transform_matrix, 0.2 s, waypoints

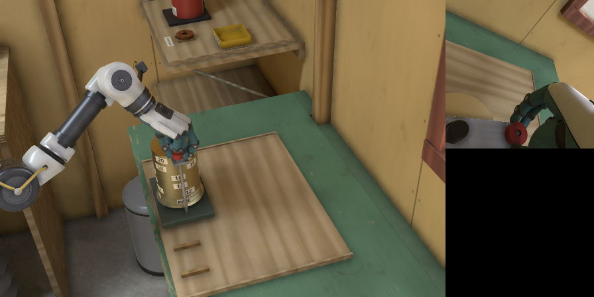R 509 -414 1025, 0 1 -100, 60 -80 0, 21, tips 8 29 124, 24 64 125, 7 66 125, -10 40 61, -21 40 54. Base. Camera -99 -1299 1820, 52 61 -60, 73 -68 -7
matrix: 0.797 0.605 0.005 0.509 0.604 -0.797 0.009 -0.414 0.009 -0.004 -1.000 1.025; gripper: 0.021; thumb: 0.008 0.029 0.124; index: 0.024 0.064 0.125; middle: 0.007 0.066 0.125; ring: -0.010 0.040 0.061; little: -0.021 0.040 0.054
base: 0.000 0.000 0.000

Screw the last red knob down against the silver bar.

matrix: 0.974 0.228 -0.003 0.508 0.228 -0.974 0.000 -0.415 -0.003 0.000 -1.000 1.025; gripper: 0.005; thumb: 0.020 0.057 0.114; index: 0.022 0.053 0.121; middle: 0.006 0.052 0.119; ring: -0.010 0.040 0.058; little: -0.021 0.040 0.053
